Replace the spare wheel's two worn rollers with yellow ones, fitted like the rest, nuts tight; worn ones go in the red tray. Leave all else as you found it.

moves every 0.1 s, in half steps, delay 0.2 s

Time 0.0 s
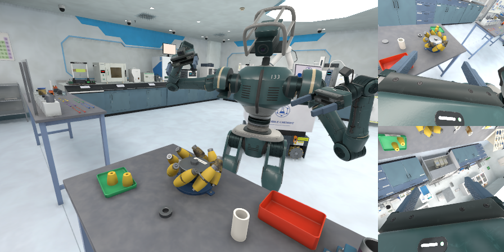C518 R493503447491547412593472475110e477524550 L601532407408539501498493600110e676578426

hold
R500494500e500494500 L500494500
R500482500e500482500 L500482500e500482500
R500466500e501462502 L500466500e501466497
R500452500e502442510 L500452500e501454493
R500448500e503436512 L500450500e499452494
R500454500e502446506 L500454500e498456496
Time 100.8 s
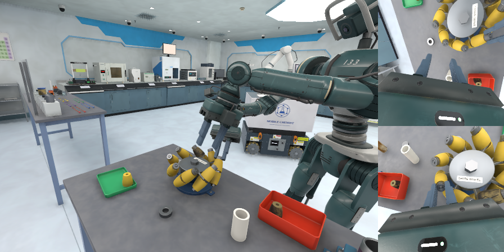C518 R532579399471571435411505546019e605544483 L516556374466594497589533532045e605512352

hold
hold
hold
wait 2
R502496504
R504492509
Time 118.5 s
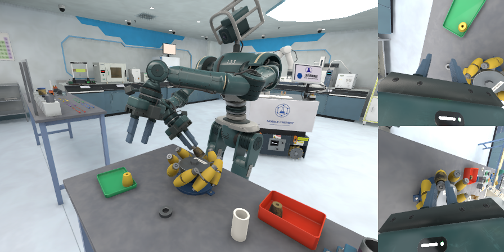C518 R509579423565570471567429479021e490543513 L462556378472594481562533572045e551512402

R500500500428422531500e502502499
R500500500428424531500
R500500500428424531500
R499500498427422534500
R499500498429424533500
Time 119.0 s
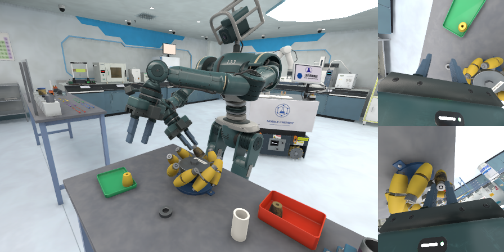C518 R509579423565570471564470571021e489543513 L462556378472594481562533572045e551513402

R499500498427422532500
R499500498428424531500
R499500498427422534500
R499500498427422534500
R499498498427422532500
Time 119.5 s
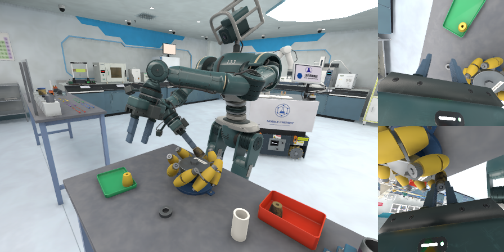C518 R509579424565570471498540592021e488541513 L462556378472594481562533572045e551513402

R499498498427424532500
R499498498441440525500e503504503
R499498498472472512500
R499498498492494501500
hold
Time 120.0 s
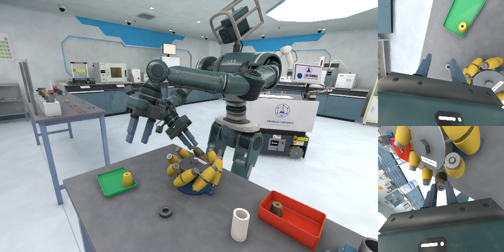C518 R509579424565571471439571535021e488541513 L462556378472594481562533572045e551512402

hold
R499498498499502498510
R499498498500502500509
R500500500500500500500
hold
R500502500508510494500
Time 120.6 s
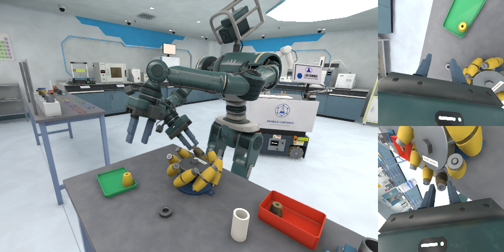C518 R509579423565570471438571534030e488541513 L462556378472594481562533572045e551512402

R500500500521526489500
R500500500540544483500
R500500500559562475500
R500500500567572469500
R500500500571578467500
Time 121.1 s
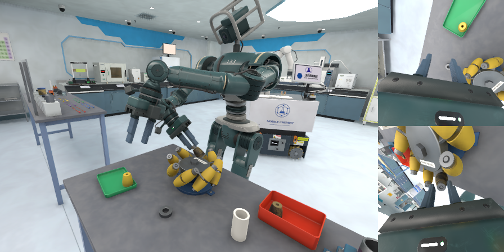C518 R509579423565570471452568556030e488541513 L462556378472594481562533572045e551512402

R500500500573580466500
R500500500571578467500
R500502500571576467500e506506499
R500500500572576469500
R501500502573578468500
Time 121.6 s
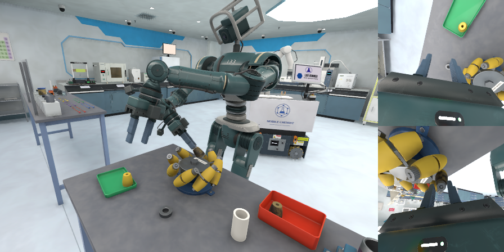C518 R509579423565570470525517595030e488542513 L462556378472594481562533572045e551512402

R500500500571578467500
R500500500571578467500
R500500500571578467500
R500500500571576467500
R500500500572576469500e507504497
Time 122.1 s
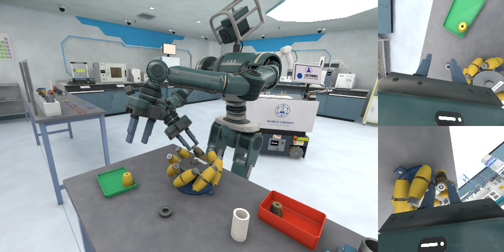C518 R509579423565570471575448542030e489542513 L462556378472594481562533572045e551512402

R500498500572576469500
R500500500571578467500
R500500500571578467500
R500500500572578469500
R502500499572576469500
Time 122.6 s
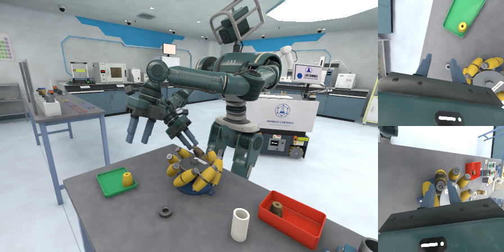C518 R509579423565570471550431447030e490543513 L462556378472594481562533572045e551513402

R502500499571576467500
R500500500563570470500e510506498
R498502501550554479500
R500500500531534487500
R500500500513514494500
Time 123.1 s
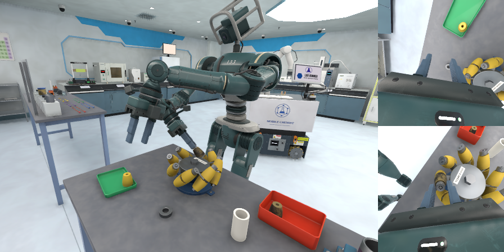C518 R509579423565570471485474405030e491544512 L462556378472594481562533572045e551512402

hold
hold
R500500500500500500480
hold
hold
hold
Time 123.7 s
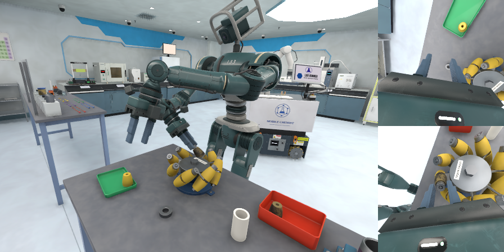C518 R509579423565570471463495407029e492544512 L462556378472594481562533572045e551512402

hold
hold
R500500500483482507500
R499500498454452520500
R499500498436430528500
R499500498429424533500
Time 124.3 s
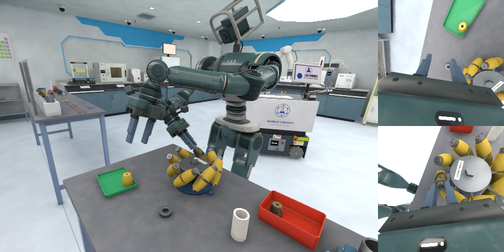C518 R509579423565570471468490406021e492544512 L462556378472594481562533572045e551512402

R499500498427422532500
R499500498427422532500
R499500498429424533500
R499500498427424534500
R499498498428424531500
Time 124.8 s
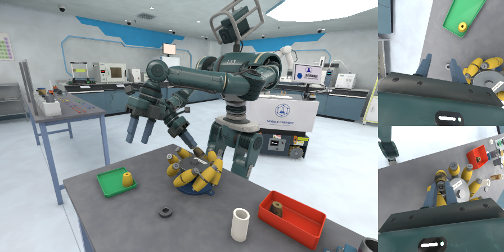C518 R509579424565570471541435436021e490543513 L462556378472594481562533572045e551512402

R499498498427422532500e500502500
R499498498427422532500
R499498498428424531500
R499498498428424531500
R499498498427422532500
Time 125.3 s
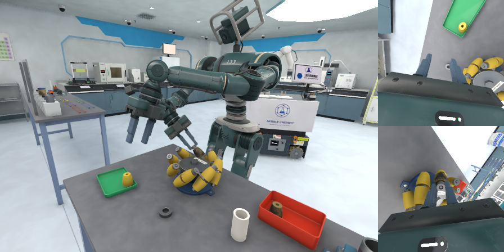C518 R509579424565570471576442529021e489543513 L462556378472594481562533572045e551513402

R499498498428424531500
R499498498427424532500
R499498498428424531500
R499498498427422532500
R499498498427422532500
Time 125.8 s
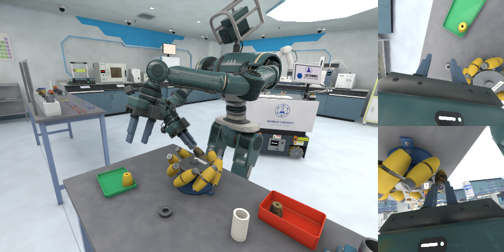C518 R509579424565570471536505593021e488542513 L462556378472594481562533572045e551513402

R499498498427424532500e503504501
R499498498427424532500
R500498500428424531500
R500498500443440525500
R500498500472472512500
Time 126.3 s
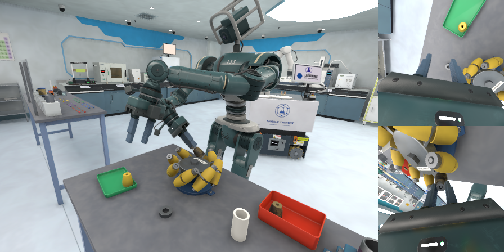C518 R509579424565570471460564566021e488541513 L462556378472594481562533572045e551512402

hold
hold
hold
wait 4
R500496500497500499510
R500496500497500499509
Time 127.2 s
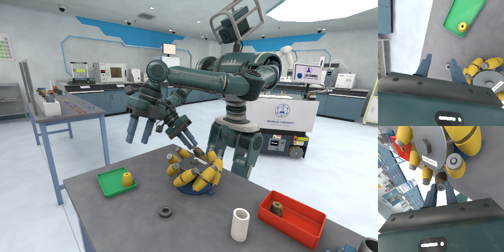C518 R509579424565570471438571535021e487541513 L462556378472594481562533572045e551513402

hold
hold
R500502500515516494500
R500502500540542483500
R500502500561564474500
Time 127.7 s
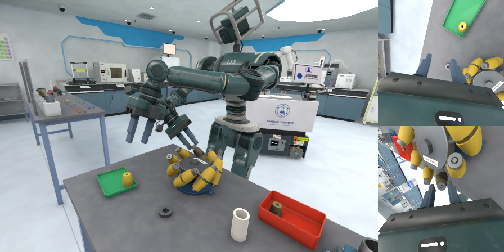C518 R509578423565570470440571536030e487541514 L462556378472594481562533572045e551512402

R500500500567574469500
R500500500571578467500
R500500500571576467500
R500500500573578466500e507504497
R500500500573578466500
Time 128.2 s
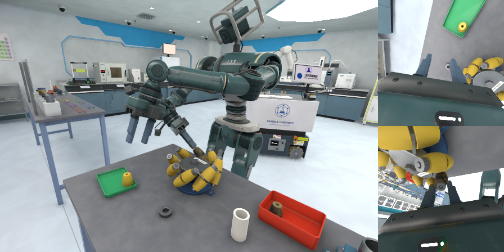C518 R509578423565570471498540591030e487541514 L462556378472594481562533572045e551513402

R500500500572578469500
R500500500572578469500
R500502500571578467500
R500502500573578466500
R500500500573578466500
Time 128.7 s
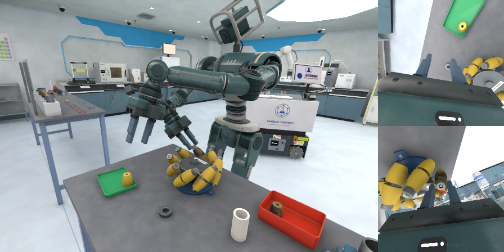C518 R509578423565570471565470570030e488542513 L462556378472594481562533572045e551512402

R500498500572578469500e506506499
R500500500572578469500
R500500500571578467500
R500500500571576467500
R500500500573578466500
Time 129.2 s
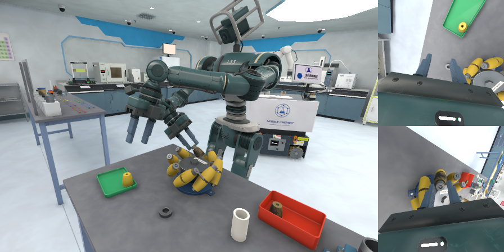C518 R509578423565570471567429479030e490543513 L462556378472594481562533572045e551513402

R500500500573578468500
R500500500572576469500
R500500500569576468500
R500500500565572470500e509508501
R500500500550554479500
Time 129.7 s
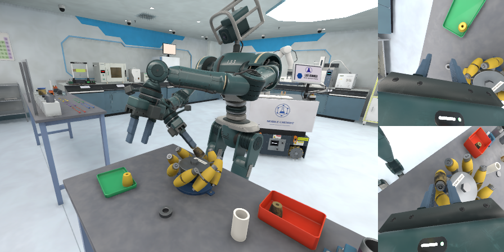C518 R509578423565570471503459409030e490543512 L462556378472594481562533572045e551512402

R500500500524526490500
hold
hold
R500500500500498500480
hold
